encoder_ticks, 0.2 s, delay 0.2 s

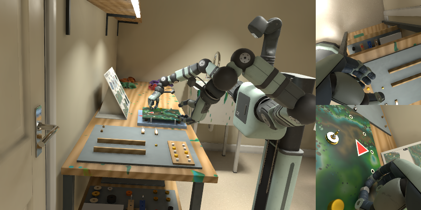R joints 134 51 -10 68 -20 -49 -75, 518 -490 47, 1 -1 -100, 73 68 0, 2, tips 15 28 90, 15 47 93, 5 38 53, -8 36 47. L joints 146 72 68 92 85 -38 66, 473 334 268, 56 -79 -24, 14 -19 97, 25, tips 12 -21 105, 18 -58 106, 4 -58 106, -10 -58 102. Torso joints 621. Base. Camera 622 1200 500, -8 -97 -24, -99 6 9
3573,2627,1936,2816,1821,1493,1196,2,15,28,90,15,47,93,5,38,53,-8,36,47,3704,2868,2817,3100,3010,1612,2793,25,12,-21,105,18,-58,106,4,-58,106,-10,-58,102,621,0,0,2048

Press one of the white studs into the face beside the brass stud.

3596,2620,1924,2828,1824,1490,1200,3,15,27,90,15,48,93,5,38,53,-8,36,47,3704,2869,2817,3100,3011,1612,2793,25,12,-20,105,18,-58,106,4,-58,106,-10,-58,102,621,0,0,2048
